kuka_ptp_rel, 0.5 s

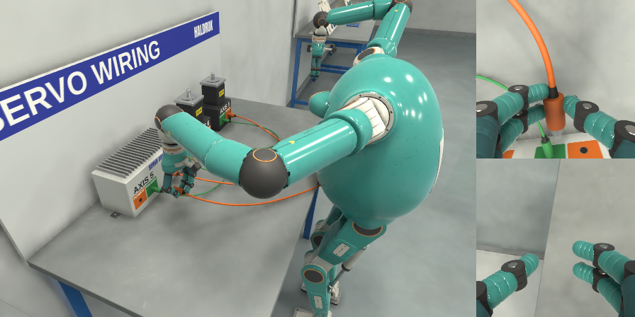R joints 66 127 -61 123 114 -77 -87, 269 -470 194, 0 0 -100, -23 97 0, 32, tips 0 -25 146, 12 24 147, -12 24 146. L joints 59 84 -46 97 92 -89 -76, 451 416 113, 3 -3 -100, 23 97 -2, 12, tips 0 14 145, 12 -14 146, -12 -15 147. Torso joints 480. Base. Camera 20 980 699, 33 -75 -57, -92 -40 0

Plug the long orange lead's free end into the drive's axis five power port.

R: GRIP(31.6)
L: PTP_REL {A1 1.34, A2 -9.96, A3 -2.74, A4 -16.03, A5 -6.90, A6 3.57, A7 -3.11}
L: GRIP(0.0)
